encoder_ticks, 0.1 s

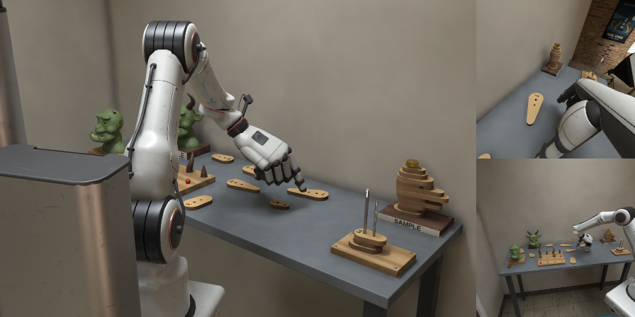R joints -7 30 95 -69 77 127, 689 -94 925, 35 -13 -93, -33 -94 0, 91, tips 21 -10 177, 21 142 178, 9 62 105, -14 58 93, -30 56 85. Torso joints 489. Base. Camera -685 -429 1513, 89 30 -35, 31 -95 -1
1968,2389,3132,1258,2920,3498,91,21,-10,177,21,142,178,9,62,105,-14,58,93,-30,56,85,489,0,0,2048

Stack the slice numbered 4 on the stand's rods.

1968,2389,3133,1258,2921,3498,91,21,-10,177,21,142,178,9,62,105,-14,58,93,-30,56,85,489,22,54,2048
